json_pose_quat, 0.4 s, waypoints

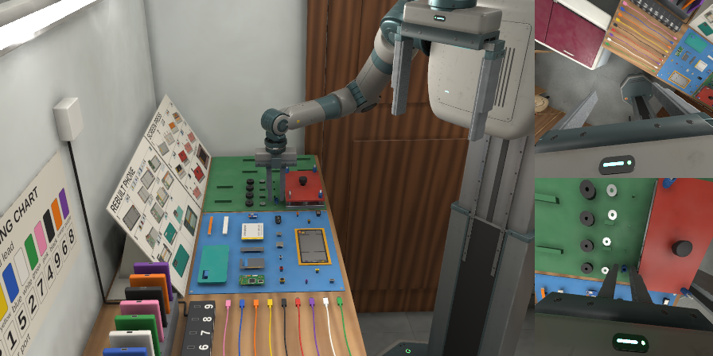R 249 -555 28, 0 0 -100, -80 60 0, 26. L 500 152 562, 0 0 -100, 0 -100 0, 128. Base. Camera 1152 577 843, -54 -70 -46, -79 62 -2
{"right": {"position": [0.249, -0.555, 0.028], "rotation": [0.001, -0.445, 0.895, -0.001], "gripper": 0.026}, "left": {"position": [0.500, 0.152, 0.562], "rotation": [0.000, -1.000, 0.000, 0.001], "gripper": 0.128}, "base": [0.000, 0.000, 0.000]}

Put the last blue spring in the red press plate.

{"right": {"position": [0.249, -0.554, 0.023], "gripper": 0.001}, "left": {"rotation": [0.000, -1.000, -0.001, 0.001]}}
